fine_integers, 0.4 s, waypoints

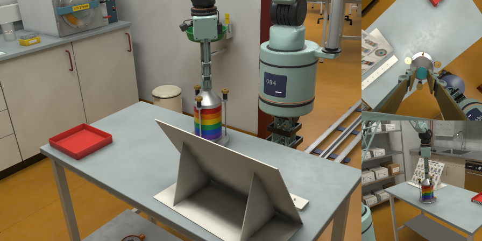R 737 43 261, 0 0 -100, -75 -67 0, 38. Base. Camera 1793 890 756, -66 -62 -44, -66 75 -6
73654,4315,26127,28657,-12847,-6,3767,0,0,0

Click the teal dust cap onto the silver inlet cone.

73651,4314,26130,28656,-12850,-9,5796,9,-1,1
